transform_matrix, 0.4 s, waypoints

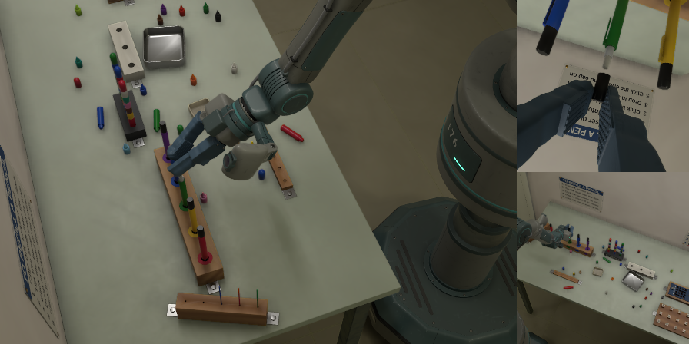R 739 -6 197, 83 8 -55, -10 99 0, 12. Base. Camera 755 701 1217, -13 -54 -83, -97 24 -1
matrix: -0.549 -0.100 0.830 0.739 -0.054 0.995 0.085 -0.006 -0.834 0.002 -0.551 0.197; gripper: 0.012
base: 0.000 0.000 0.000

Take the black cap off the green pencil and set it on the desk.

matrix: -0.547 -0.100 0.831 0.690 -0.054 0.995 0.084 0.000 -0.835 0.001 -0.550 0.186; gripper: 0.000
